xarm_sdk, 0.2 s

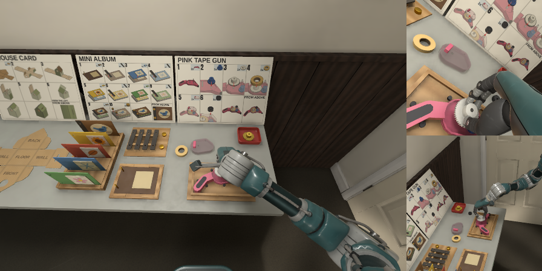R 455 -70 72, -1 0 -100, 100 -2 -1, 16, tips 15 30 124, 25 61 126, 7 61 125, -10 43 56, -22 42 51. Base. Head 0 52. Camera 128 -3 686, 62 0 -79, 0 -100 0
arm.set_servo_cartesian([454.7, -69.6, 71.9, -179.6, -0.1, 88.8])
arm.set_gripper_position(141)
arm.move_thumb(14.5, 29.8, 124.4)
arm.move_index(24.5, 60.8, 125.5)
arm.move_middle(6.6, 60.6, 124.9)
arm.move_ring(-9.7, 43.1, 55.5)
arm.move_little(-21.7, 41.9, 50.8)
base.move(0.0, 0.0, 0.0)
head.move(0.0, 51.9)

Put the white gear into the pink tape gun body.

arm.set_servo_cartesian([454.6, -70.5, 69.4, -179.6, -0.1, 88.8])
arm.set_gripper_position(10)
arm.move_thumb(15.7, 41.2, 121.4)
arm.move_index(22.8, 54.0, 123.9)
arm.move_middle(6.4, 56.5, 123.1)
arm.move_ring(-9.8, 42.5, 55.8)
arm.move_little(-21.4, 41.6, 51.2)
base.move(0.1, 0.1, 0.0)
